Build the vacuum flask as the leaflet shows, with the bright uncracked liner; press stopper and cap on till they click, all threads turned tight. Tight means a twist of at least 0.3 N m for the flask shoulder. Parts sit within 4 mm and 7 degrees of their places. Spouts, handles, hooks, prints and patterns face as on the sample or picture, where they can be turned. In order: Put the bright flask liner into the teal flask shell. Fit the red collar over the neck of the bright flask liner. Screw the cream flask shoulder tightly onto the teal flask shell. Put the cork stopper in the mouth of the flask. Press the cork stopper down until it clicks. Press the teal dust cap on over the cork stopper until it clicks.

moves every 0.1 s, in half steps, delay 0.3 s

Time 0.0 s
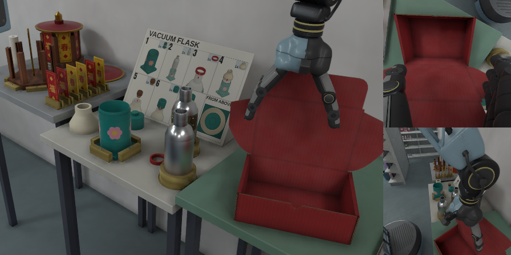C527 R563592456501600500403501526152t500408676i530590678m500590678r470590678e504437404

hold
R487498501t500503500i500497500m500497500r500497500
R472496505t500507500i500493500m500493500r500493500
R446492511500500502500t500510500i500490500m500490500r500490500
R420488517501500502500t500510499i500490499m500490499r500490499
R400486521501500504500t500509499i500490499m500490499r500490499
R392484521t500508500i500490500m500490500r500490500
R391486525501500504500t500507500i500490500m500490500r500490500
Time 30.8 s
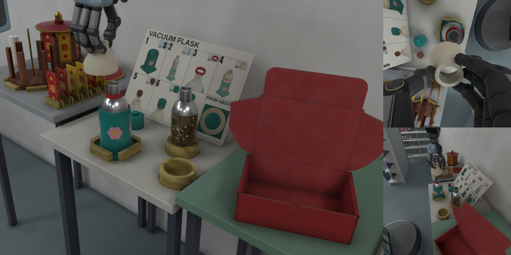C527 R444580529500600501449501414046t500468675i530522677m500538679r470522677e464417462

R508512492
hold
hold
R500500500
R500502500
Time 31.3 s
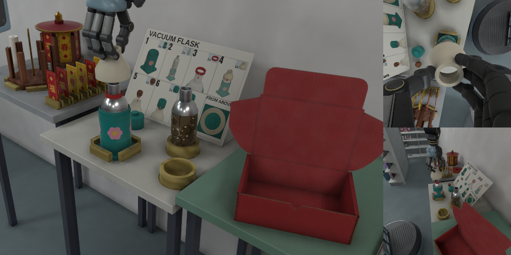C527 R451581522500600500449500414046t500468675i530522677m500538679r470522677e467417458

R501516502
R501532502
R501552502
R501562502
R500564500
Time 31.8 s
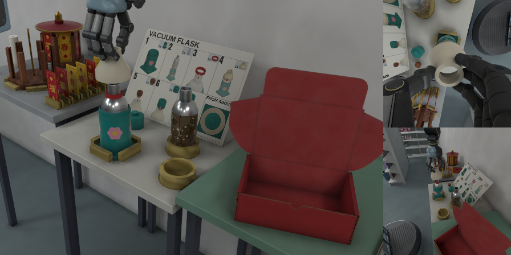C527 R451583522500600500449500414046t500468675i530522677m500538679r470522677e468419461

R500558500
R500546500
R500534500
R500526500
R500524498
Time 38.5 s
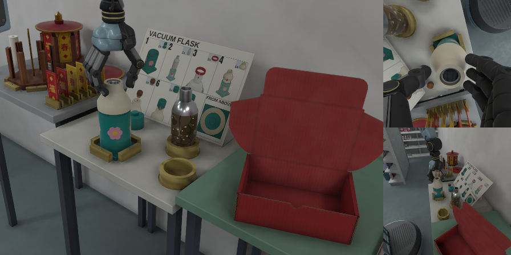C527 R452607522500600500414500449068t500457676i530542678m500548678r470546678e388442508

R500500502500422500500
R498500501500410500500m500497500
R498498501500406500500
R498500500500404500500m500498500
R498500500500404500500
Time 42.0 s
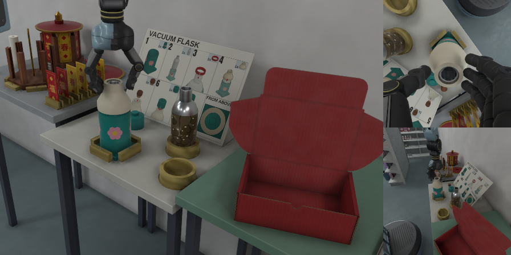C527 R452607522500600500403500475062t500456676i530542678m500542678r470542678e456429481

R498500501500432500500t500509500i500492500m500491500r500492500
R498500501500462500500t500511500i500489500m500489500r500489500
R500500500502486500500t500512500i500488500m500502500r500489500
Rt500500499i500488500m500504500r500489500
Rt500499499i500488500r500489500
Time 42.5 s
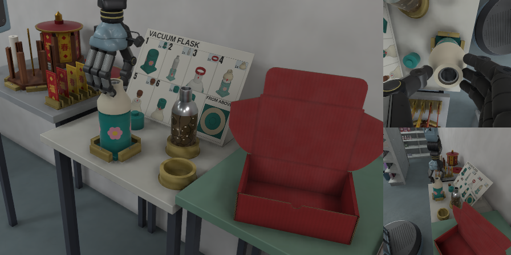C527 R451607523500600500447500415052t500462676i530537678m500537678r470537678e468434475

Rt500502499i500501500m500498500r500501500
R500500498500504500500t500511498i500500499m500494499r500501499
R500498500500522500500t500519496i500498498m500491499r500498499
R500500500498544500500t500521494i500493498m500489498r500493498
R500500498498572500500i500494498m500486497
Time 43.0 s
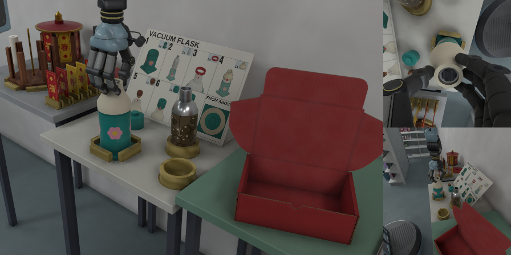C527 R452607523500600500449500414049t500466676i530525678m500539678r470526678e468434474

R500500498500594500500t500518494i500493498m500483497r500492498
R500500498500604500500
R500500498500606498500
R500500498499606498500
R500500498498606500500
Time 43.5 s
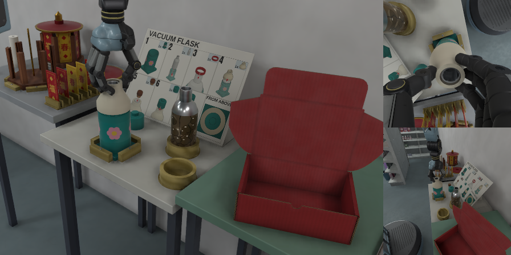C527 R452607522500600500407500463047t500470675i530523677m500540678r470525677e460431479

R500500498500606500500
R500500498500606498500
R498500500499606498500
R498500500498606500500
R500500500498606500500
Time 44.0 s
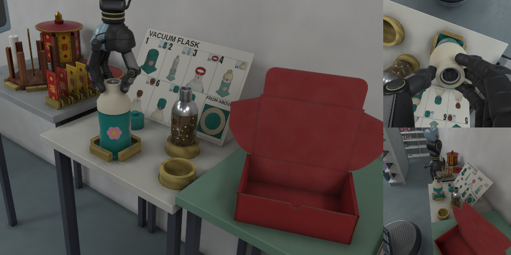C527 R452607522499600500411499545047t500470675i530523677m500540678r470525677e451429484

R500500498498606500500
R498500500499606498500
R496502499499606498500
R498502500498606500500
R500502500500606500500
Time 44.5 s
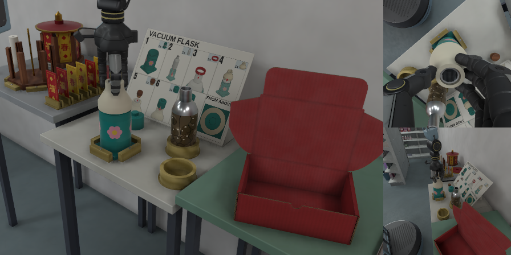C527 R451607522500600500494500600047t500470675i530523677m500540678r470525677e440427489

R500502500500604500500
R500502500498604500500
R500502500498606500500
R500502502498606500500
R500502500498606500500e449510522
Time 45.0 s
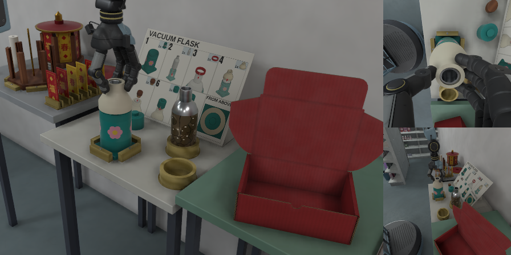C527 R451607522500600500577500564047t500470675i530523677m500540678r470525677e431427493

R501502502500606500500
R501502502500606498500
R501502502499606498500
R502502500498606500500
R501502502500606500500
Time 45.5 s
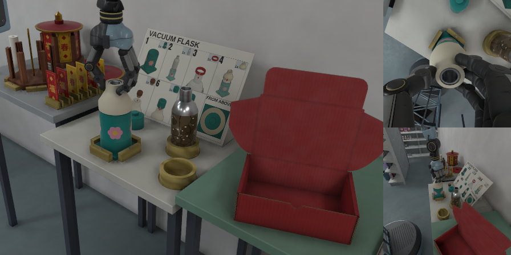C527 R451607522499600500599501484047t500470675i530523677m500540678r470525677e422429497

R504502501500606498500
R502502500500604498500
R500502500500600500500
R502502499500598500500
R504502499498596500500e446526518
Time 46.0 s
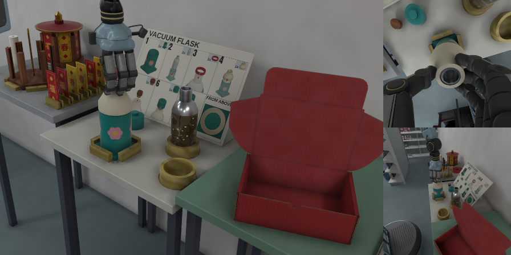C527 R451607523500600500536500407047t500470675i530523677m500540678r470525677e405434503

R502502499498594500500
R500502500500592498500
R502502499500592498500e460522511
R503500497500588498500t500512497i500497500m500489498r500495499
R500500498500578500500t500503500i500499500m500497500r500499500
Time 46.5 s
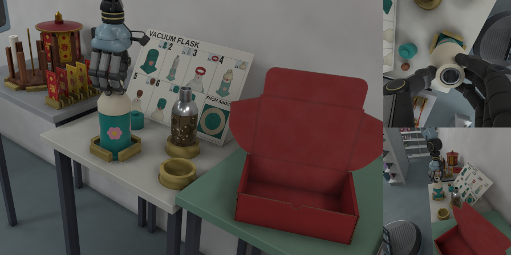C527 R451608523500600500454500411047t500470675i530523677m500540678r470525677e394440507

R500500498500562500500t500499500i500501500m500501500r500501500
R502500499500534500500
R500500498500512498500i500501500m500501500r500501500
R500500500t500500499i500502500m500501500r500501500
Rt500497500i500504500m500504500r500504500
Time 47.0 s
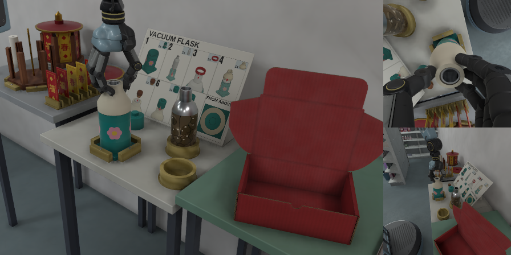C527 R452608522500600500412499453050t500467676i530524677m500541679r470526677e388443508

Rt500491500i500513500m500508500r500512500
Rt500488500i500519500m500509499r500519500
Rt500491500i500514500m500505499r500513500
Ri500507500r500506500
R500500500500488500500m500499500e502502500
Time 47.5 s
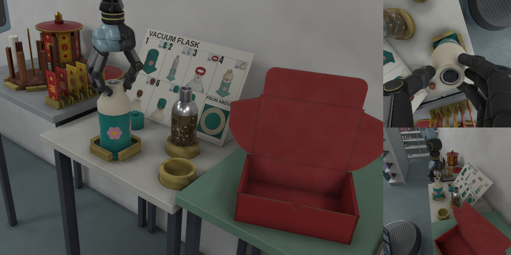C527 R452608522500600500411500454064t500461676i530535677m500548678r470537678e387443508

R500500500500468500500m500498500
R500500500500446500500m500497500
R500500500500426500500m500497500r500499500e524486494
R498500500500412500500m500496500
R498500501500408502500
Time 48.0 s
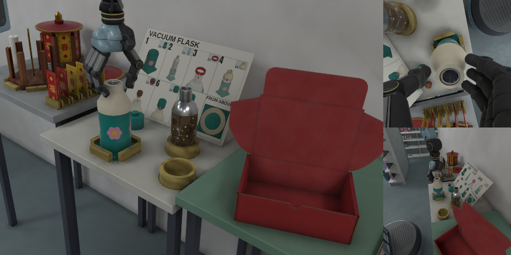C527 R452608522500600500423500436069t500456676i530541677m500548678r470543678e389442508

R498498501500408502500m500497500
R500500500500408500500m500497500
R496500499500406500500m500497500
R498498500500404500500e543480486
R499500498500400502500
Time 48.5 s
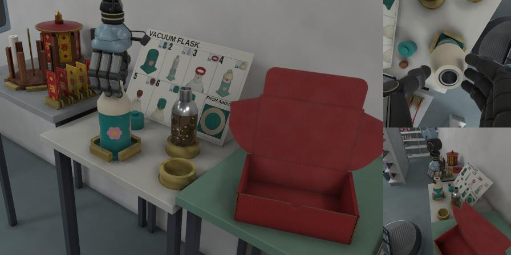C527 R451608523500600500492500400064t500456676i530541677m500544678r470542678e398437505

R499500498500398502500
R498498500500396500500
R499498498500396500500
R499500498500396502500
R500500498500396502500
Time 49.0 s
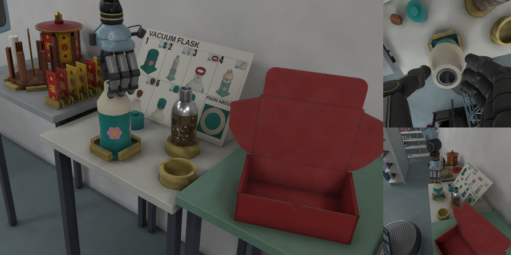C527 R451608522500600500572500431063t500456676i530541677m500542678r470542678e410432501

R500500498501394502500
R499500498501394502500
R501500496500396500500
R500500498500396500500
R500498498500396500500
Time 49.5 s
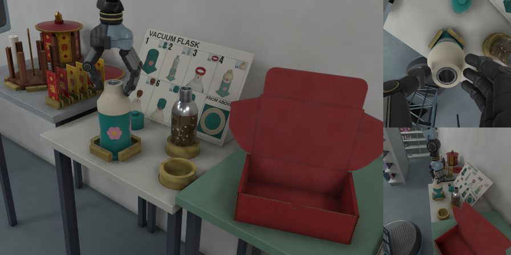C527 R451608522500600500598500518063t500456676i530541677m500542678r470542678e424429496

R502498499500396502500
R502500499500396502500
R502500499500396502500
R500500498500396500500
R502500499500396500500
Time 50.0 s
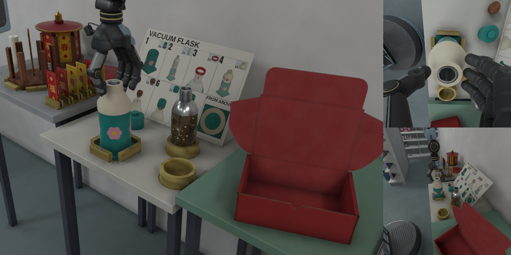C527 R451607522500600500552500585063t500456676i530541677m500542678r470542678e432428493

R502500500500396500500
R501500502500394502500
R502500500500394502500
R502500500500396500500
R501500502502396500500
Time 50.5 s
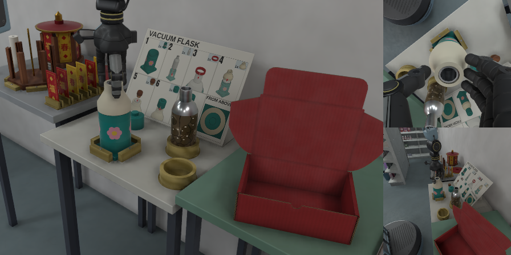C527 R452607522500600500454500589063t500456676i530541677m500542678r470542678e442428488

R500500502501396502500e535504482
R502500500500396502500
R500498502500396500500
R498500501500396500500
R498500501500396500500
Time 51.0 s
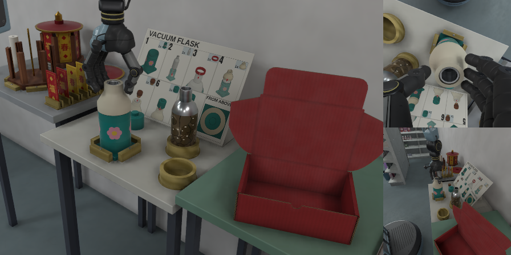C527 R452608522500600500401500515063t500456676i530541677m500542678r470542678e451429484

R500500502501394502500
R500500502501404502500t500504500i500497500m500496500r500497500
R500500500502422500500t500507500i500494500m500493500r500493500
R498500500500450500500t500510500i500490500m500490500r500490500
R498500501500478500500t500512500i500489500m500499500r500489500
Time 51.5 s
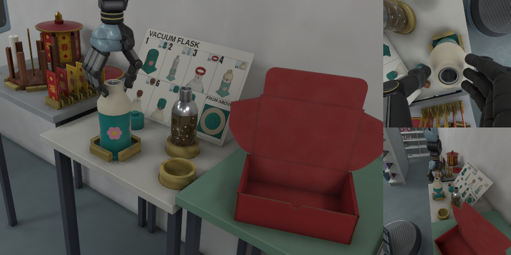C527 R452607522500600500428500431062t500457676i530541677m500542678r470542678e463432477

Rt500512500i500489501m500502500r500489500
Rt500498500i500489501r500489501
Ri500489501r500489501
Rt500506498i500501499m500495499r500501499
R500500498500504500500t500517496i500499498m500491499r500499498
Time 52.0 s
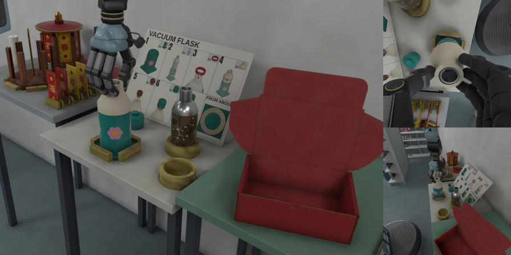C527 R452607523500600500445500416050t500467676i530528678m500540678r470528678e466433476

R500500500500520500500t500525493i500496497m500488498r500496497
R500500498500544500500t500523492i500494497m500486497r500491496
R500500498500574500500t500523492i500492497m500483496r500489496
R500500498500596500500t500524491i500492497m500481496r500488496
R500500498498606500500t500526490i500491497m500479496r500487496
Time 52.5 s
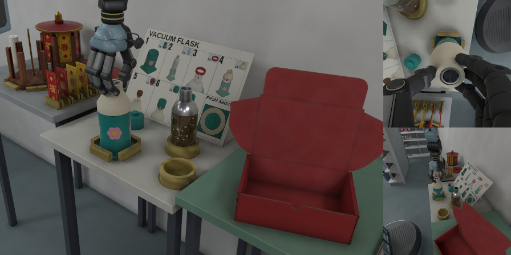C527 R452607522500600500434500425047t500470675i530523677m500540678r470525677e464433477

R500500498499606498500t500527490i500490497
R500500498499606498500t500527489m500479495
R499500498500606498500i500491497
R499500498500608500500
R499500498498608500500
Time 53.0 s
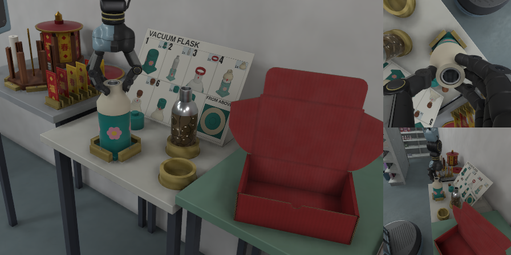C527 R452608522500600500400500505046t500470675i530522676m500540678r470524677e453429483

R500500500499606498500
R498500500499606498500
R498500500499606498500
R500500498498606500500
R500500500498606500500
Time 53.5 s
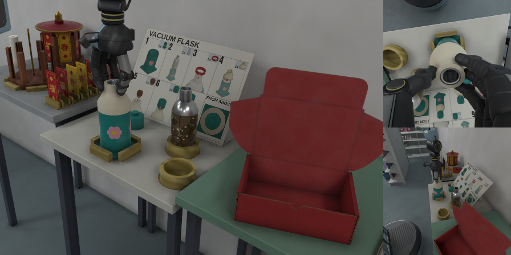C527 R452608522500600500439500579046t500470675i530522676m500540678r470524677e445428487

R498500500498608500500
R498502500499608498500
R498502500499606498500
R500502500498606500500
R500502500498606500500
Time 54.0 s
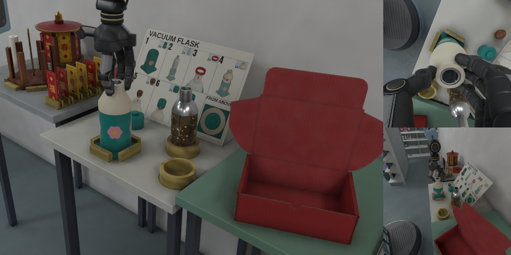C527 R451608522499600500538500592046t500470675i530522676m500540678r470524677e435428492

R502502500498606500500
R500502500498606500500
R501502502498608500500
R501504502498608500500
R501504502499606498500
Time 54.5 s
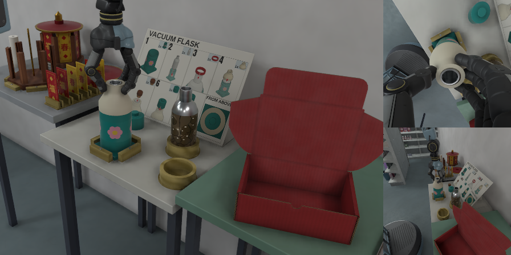C527 R451608522500600500597500523046t500470675i530522676m500540678r470524677e425429496

R502504500499606498500
R502502500500606500500
R502502500500606500500
R502502500500604500500
R502502500499602498500
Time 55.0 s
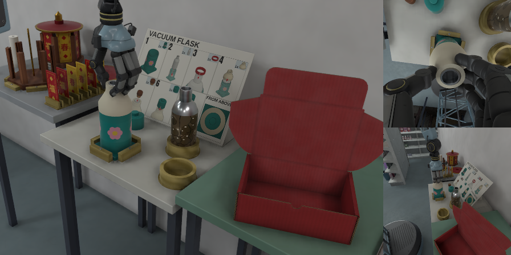C527 R451608522500600500575501433046t500470675i530522676m500540678r470524677e412432501

R502502500499600498500
R502502499500600498500
R499502498500602500500i500496498m500478495r500483495
R503502497500602500500t500526490i500502501r500480494e453526515
R500502498500598500500i500507502m500477495
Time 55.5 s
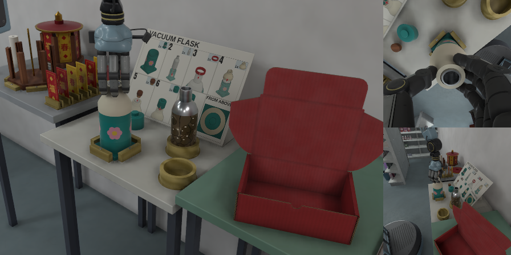C527 R451608523500600500497500400046t500471675i530516675m500540678r470528678e399437505

R500502498500588500500t500527490i500498500m500478495r500477493
R499502498500568498500
R500500498500540498500
Ri500501500m500477495
R498502501502512500500
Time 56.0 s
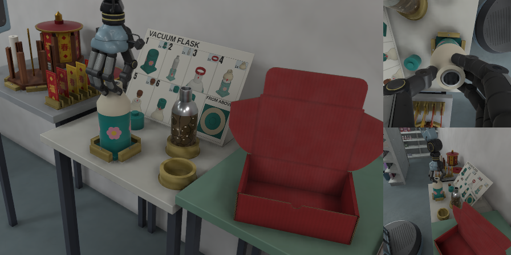C527 R452608522500600499434500425046t500471675i530513674m500540678r470530678e390443508

hold
hold
R498500501t500515495i500501500m500487497r500487496
Rt500501500i500500501m500499500r500499500
Rt500499500i500501500m500501500r500501500
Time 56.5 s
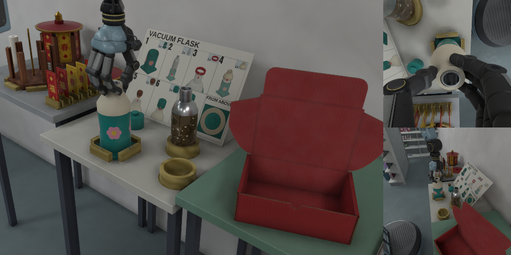C527 R452608522500600500431500428045t500471675i530513674m500540678r470530678e390442508

R498500500
Rt500500499i500503500m500501500
R499496498i500502501m500499500
R500482500t500498500i500506501m500503500r500503500
R499464504500500500500t500493500i500516502m500507500r500508499
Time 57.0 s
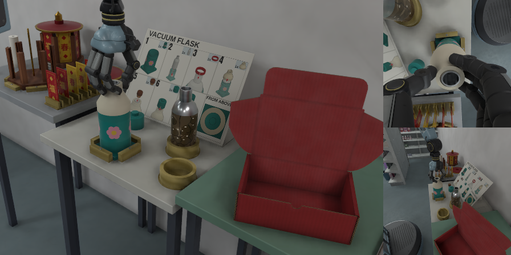C527 R452608523500600500428500430050t500468675i530512673m500542678r470532679e390442508

R498438518498496501500t500487500i500528503m500511500r500511499
R495424538498492501500t500489501i500529503m500507500r500507500e455468481
R491434568498492501500t500494501i500517502m500502500r500503500e451488490
R488458592498490501500t500502501i500500501m500498500r500498500e458512502
R486488606498490501500t500505500i500496500m500494500r500495500e471538516
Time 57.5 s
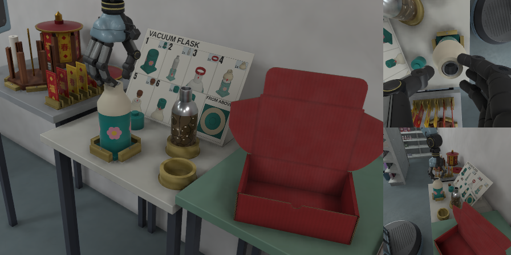C527 R451599525499600500429499430066t500460675i530532676m500550678r470540678e387438506

R487510610498490501500i500495500m500491500r500495500
R486530606498492501500i500496500m500489500r500496500
R487544602500492502500t500501500i500500501m500501500r500499500
R490562592500490502500t500508499i500497500m500499500r500496500
R491576580500490502500t500501500i500499500m500498500r500499500
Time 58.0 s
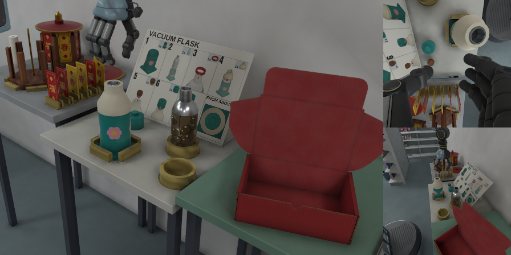C527 R448593549498600497435497424060t500461676i530539678m500544678r470537678e378442507

R492590564i500498500m500495500
R493598552m500495500e518594527
R497606538504498501500t500499500m500499500e519596523
R496608526t500499500m500496500
R499600514m500497500
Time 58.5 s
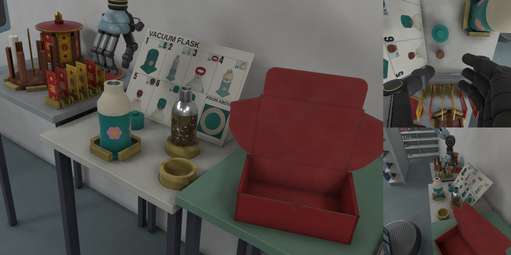C527 R446611569497600494440494420053t500464676i530536678m500540678r470535678e381464515

R500584508
R501560502
R502540500
R502518500
R500506500
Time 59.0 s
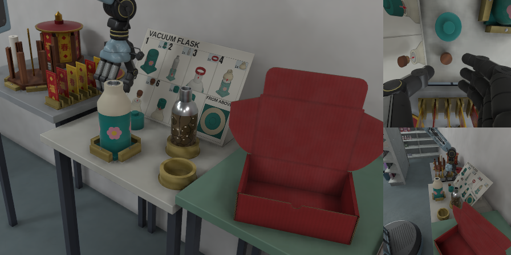C527 R445637575497600495441494420050t500463676i530536678m500536678r470535678e386488520

hold
hold
R499514498
R499528498
R499540498
R499542498
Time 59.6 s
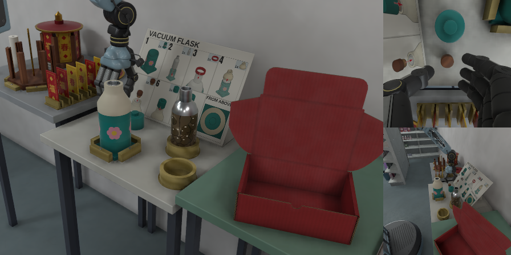C527 R445639575497600496441495420050t500463676i530536678m500536678r470535678e387490520

R497540497
R499536498t500501500i500498500m500498500r500498500
R500530500t500505500i500494500m500494500r500494500
R502524499t500508500i500491500m500491500r500491500
R500514500t500511500i500490500m500490500r500495500
